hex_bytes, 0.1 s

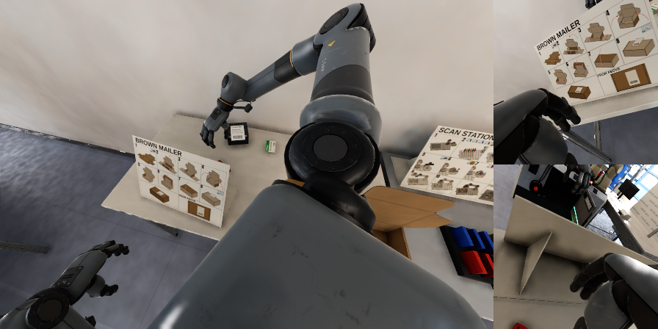R -117 511 481, 0 100 1, -77 0 -64, 54, tips 17 11 124, 27 82 125, 6 82 124, -16 83 121. L -344 515 21, 0 100 1, 18 0 -98, 66, tips 17 -6 124, 27 -88 125, 6 -89 125, -16 -88 121. Base. Head -51 55. Camera 731, 0 82 57, 100 0 0

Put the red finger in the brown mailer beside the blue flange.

8027FF8547FF7FF7E56EC800800800800800800800800800800800800800800800800800800505800800800800800800800800800800800800800800800800800
